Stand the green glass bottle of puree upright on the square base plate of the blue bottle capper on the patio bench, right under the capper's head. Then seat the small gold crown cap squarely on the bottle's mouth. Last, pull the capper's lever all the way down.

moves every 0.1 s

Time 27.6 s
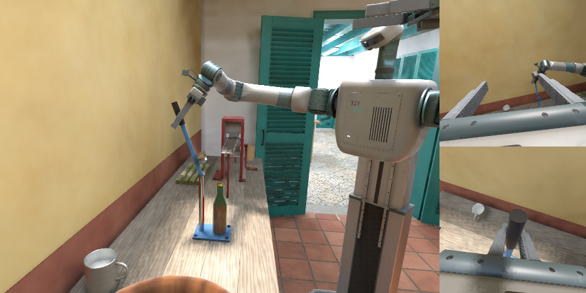C514 R453544508443581486487508599026e518508597 L587459427403508524524499597128e677507350

R540490496504498497500
R551490495506499496500
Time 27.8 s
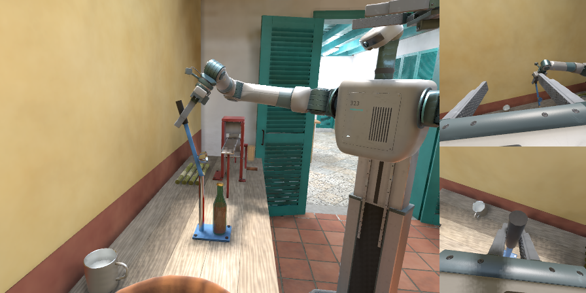C514 R456543508444582486487507599026e518507597 L587459427403508524524499597128e677507350

R561492494507499494507
R568496494508499493500
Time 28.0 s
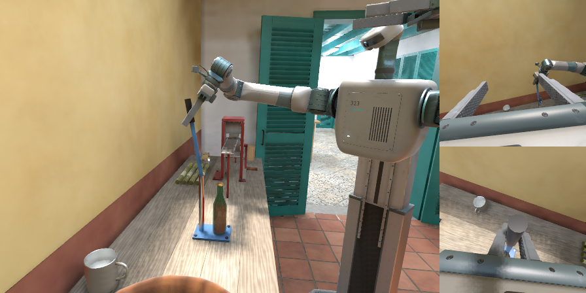C514 R463541508445583489486504599026e518506596 L587459427403508524524499597128e677507350

R572500494509500492500e493487482
R573506494509500492500e492488478
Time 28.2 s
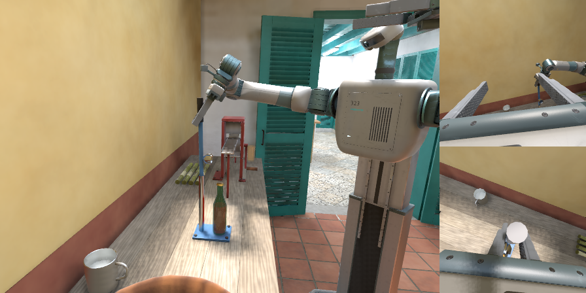C514 R477541507449586493486500599026e517505594 L588459428403508524524499597128e677507350

R573512494509501492500e491488474
R572518493509502492500e491485472
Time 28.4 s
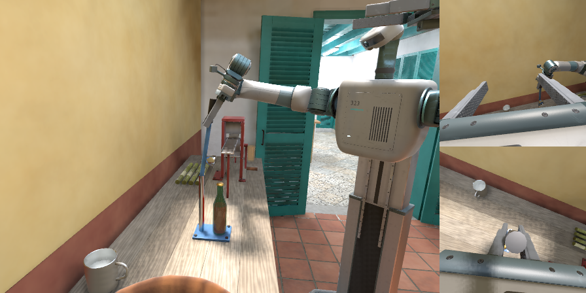C514 R488542506452588497486496599026e516503591 L587459428403508524524499597128e677507350

R571524493509503492500e492478470
R568529493508503492500e493476469
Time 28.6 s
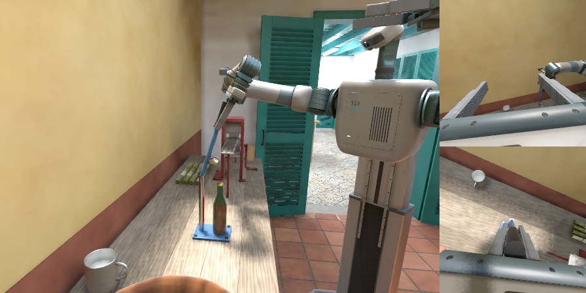C514 R499545506455589502487492599026e515500587 L588459428403508524524499597128e677507350

R565535493508504492500e494472464
R562540493509505492500e491479459
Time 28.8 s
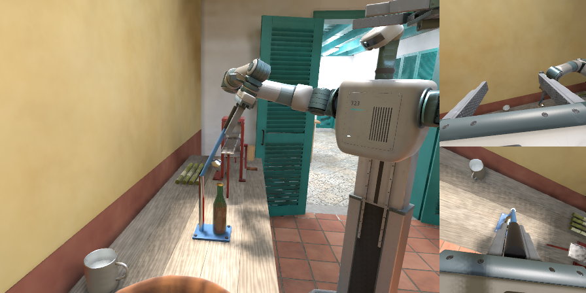C514 R509550506457590505489489599027e514496583 L588459428403508524524499597128e677507350

R558546493509506491500e489490453
R553550494509508491500
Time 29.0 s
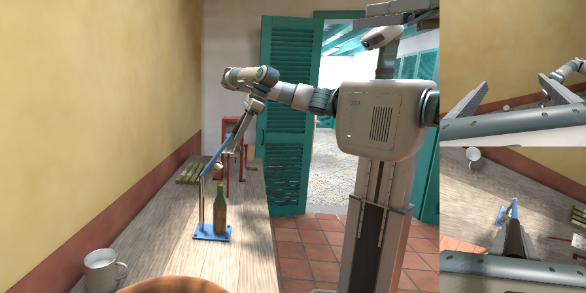C514 R519556506461591510491486599028e513493577 L588459428403508524524499597128e677507350

R549554493508508492500
R543557492507508492505
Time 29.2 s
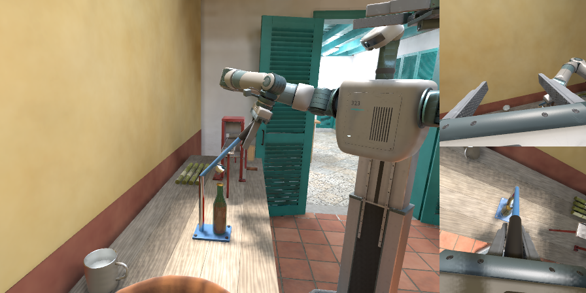C514 R525562505463592512493484599028e511495571 L588459428403508524524499597128e677507350

R538558493508508492507 L500500498
R532556493507508492500e490528455
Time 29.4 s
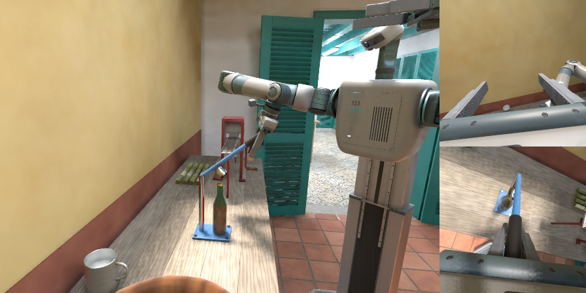C514 R533573505468593516497482598026e509499564 L588459428403508524524499597128e677508350

R526554493506508493500e492529461
R520548493505508494500
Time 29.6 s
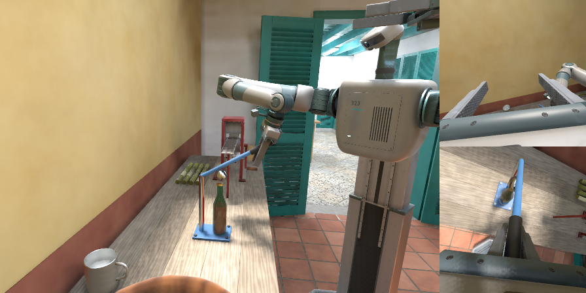C514 R537580505471594519499480598027e508503559 L588459428403508524524499597128e677507350

R516543493504508495500
R512537493503507495500
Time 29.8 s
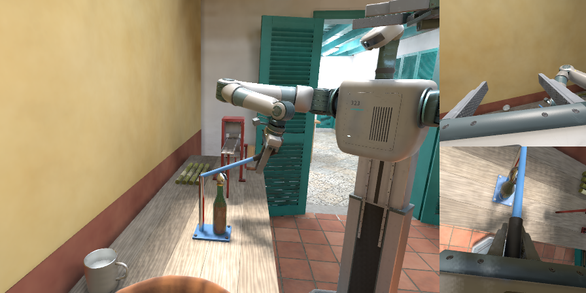C514 R541589505474594522502478598027e507508555 L587459428403508524524499597128e677507350

R508531493503506496500
R505525493503505497500
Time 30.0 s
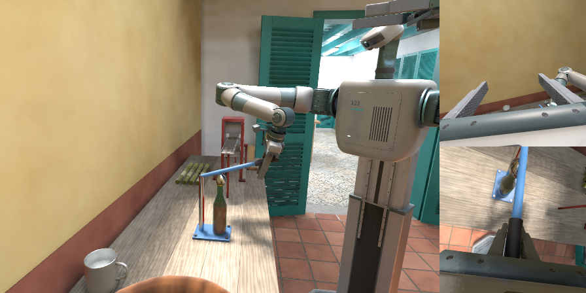C514 R542595505477595523504477597027e507512554 L587459428403508524524499597128e677507350

R503518493502504498500
R501512493
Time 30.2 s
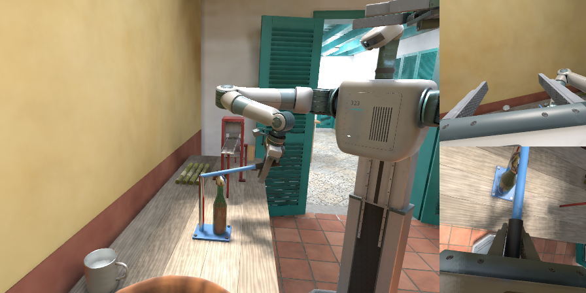C514 R543598506478595524505477597027e507515553 L588459428403508524524499597128e677507350

R500506492502503498500
hold
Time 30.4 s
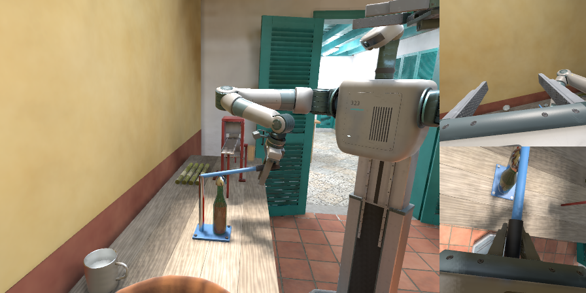C514 R544600505478595524506477597027e507516553 L588459428403508524524499597128e677507350

hold
hold
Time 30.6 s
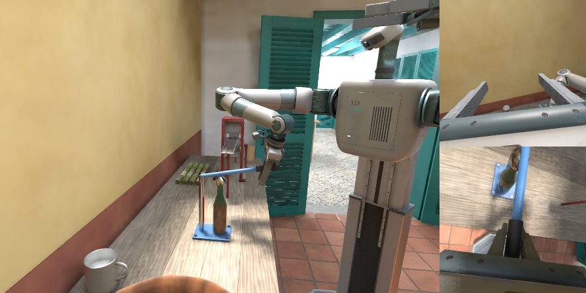C514 R544600506479595524506477597027e507516553 L588459428403508524524499597128e677507350

hold
R499502492
R500506492
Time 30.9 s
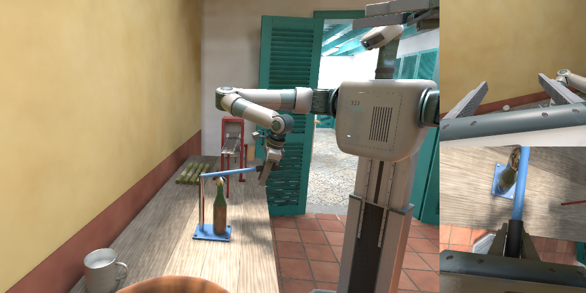C514 R544600505479595524506477597027e507516553 L588459428403508524524499597128e677507350

R500508492
R500507492
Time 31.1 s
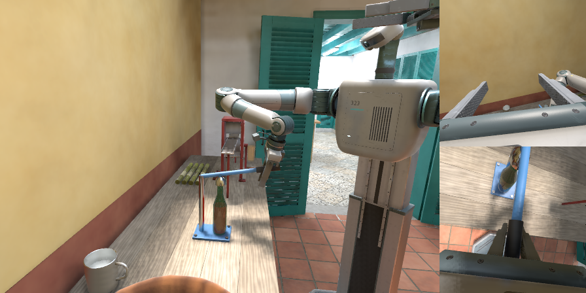C514 R544602506479595524506477597027e507517553 L588459428403508524524499597128e677507350

R499504492
hold
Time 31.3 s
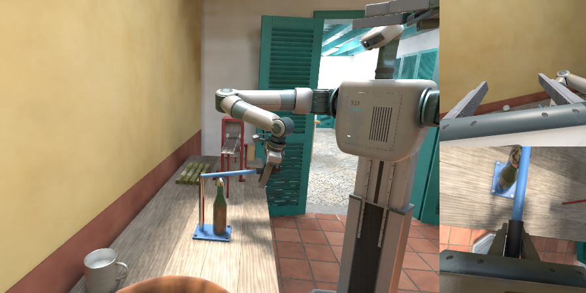C514 R544603506479595524506477597027e507518552 L587459428403508524524499597128e677507350

hold
hold
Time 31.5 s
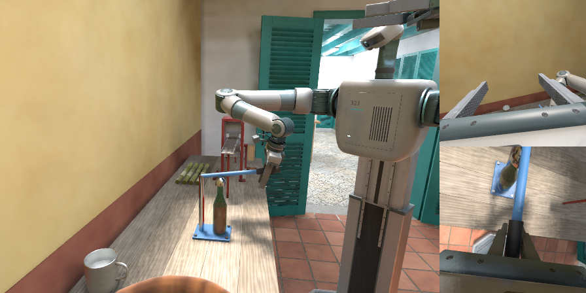C514 R544603505479595524506477597027e507518552 L588459428403508524524499597128e677507350

R499499493502501500540
R499499493502501500540
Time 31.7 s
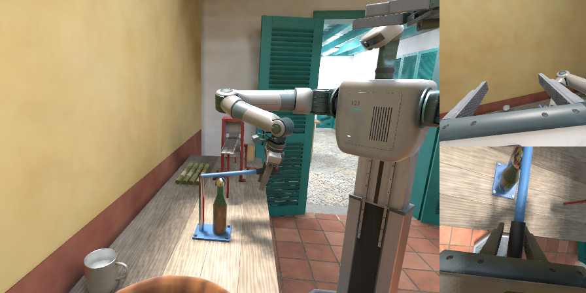C514 R544603504479595524507477597044e507518552 L588459428403508524524499597128e677507350

R500499497502501499526
L503499501
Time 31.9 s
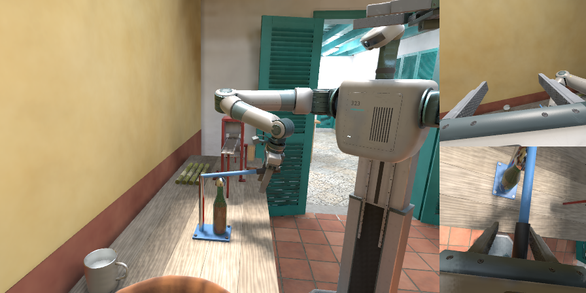C514 R543603502480595526507475597070e506518550 L587459426403508524524499597128e677507350

R502494502500500500500e500492498 L503498505
R504486501e500488495
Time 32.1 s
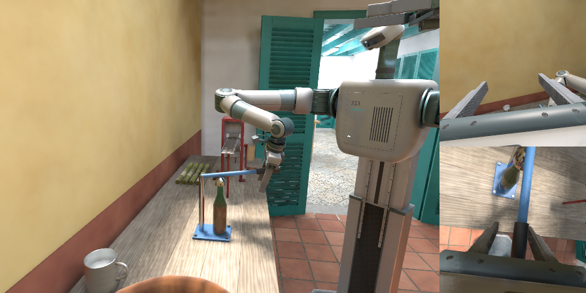C514 R544602503480595525507475597070e506518551 L588459427403508524524499597128e677507350

R506476497
R507467493
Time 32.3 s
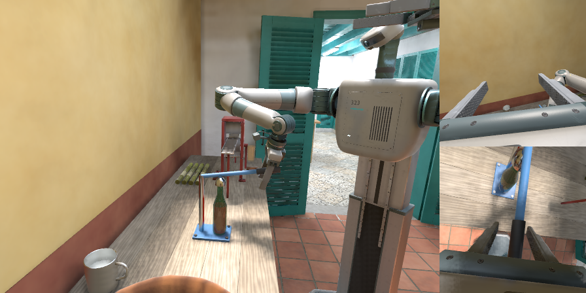C514 R544599503480595525507476597070e507515550 L588459428403508524524499597128e677507350

R508460489
R509455488
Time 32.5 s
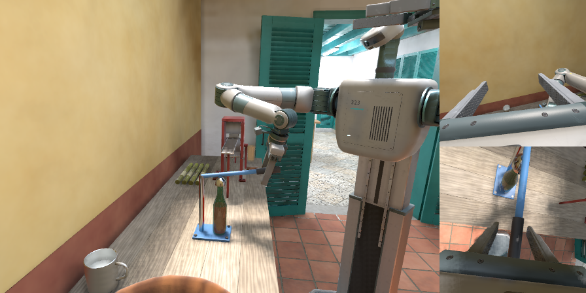C514 R545593501480595525507476597070e507512548 L587459427403508524524499597128e677507350

R509454489
R509457491e504469489
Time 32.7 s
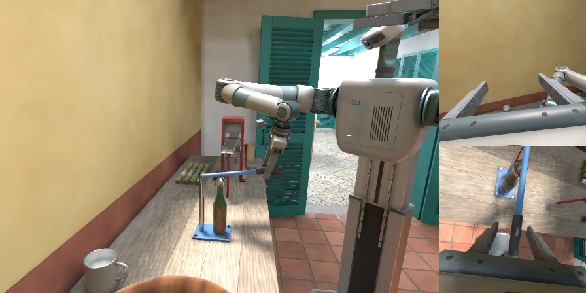C514 R547585499480595525507476597070e507507546 L588459427403508524524499597128e678507350

R508464494
R506472495
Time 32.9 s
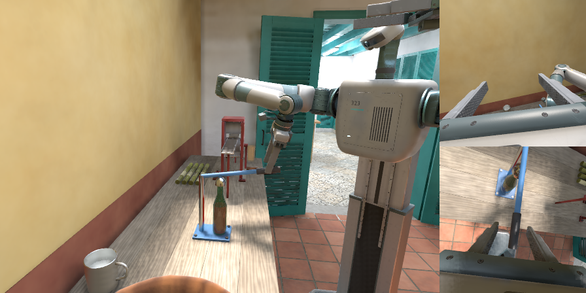C514 R548580498479595525507476597070e508502545 L588459427403508524524499597128e677507350

R504481497
hold
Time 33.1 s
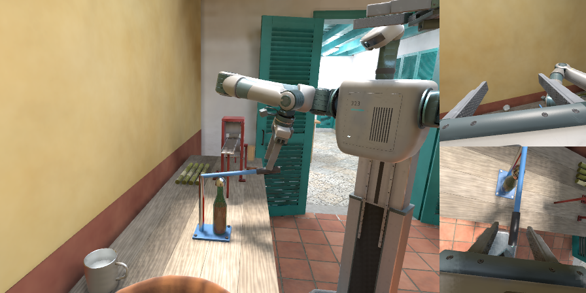C514 R548577497479595525507475597070e508499544 L588459427403508524524499597128e677507350

hold
hold
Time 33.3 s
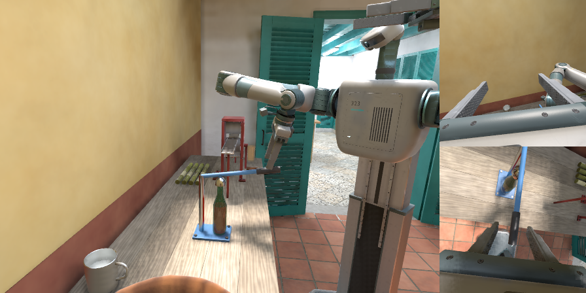C514 R549576497480594526507475597070e508499544 L588459427403508524524499597128e677507350

L501499502
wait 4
R500500502
hold
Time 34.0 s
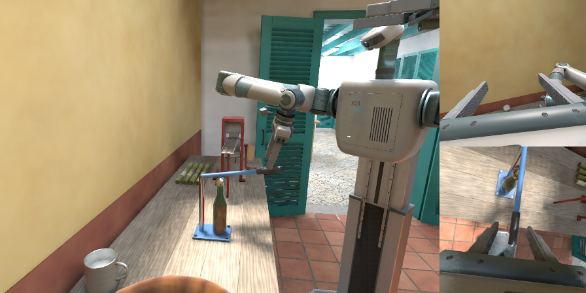C514 R549576497480594526507475597070e508499544 L588459427403508524524499597128e677507350

hold
R500499501
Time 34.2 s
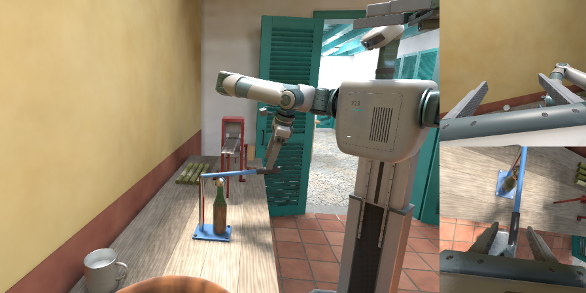C514 R548576497480594526507475597070e508499544 L588459427403508524524499597128e677507350

hold
hold
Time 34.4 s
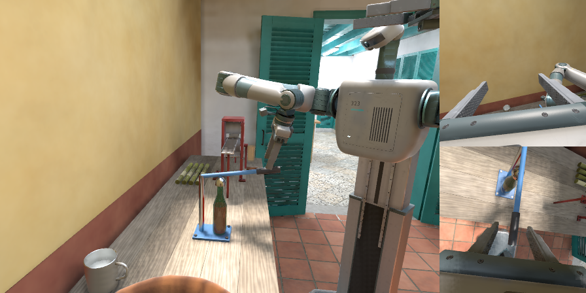C514 R548576497480594526507475597070e508499544 L588459427403508524524499597128e677507350

hold
hold
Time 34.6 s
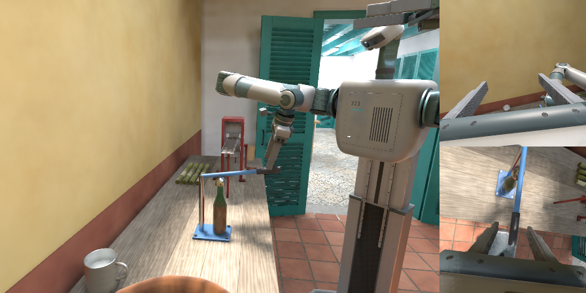C514 R548576497480594526507475597070e508499544 L588459427403508524524499597128e677507350

hold
hold
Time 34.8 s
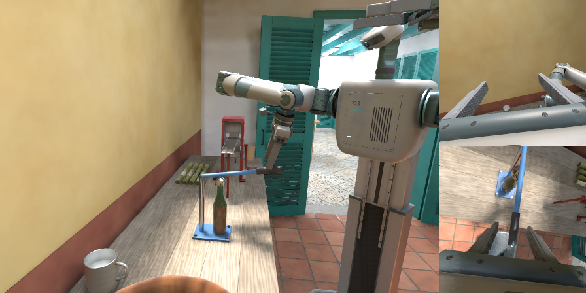C514 R548576497480594526507475597070e508499544 L588459427403508524524499597128e677507350

done
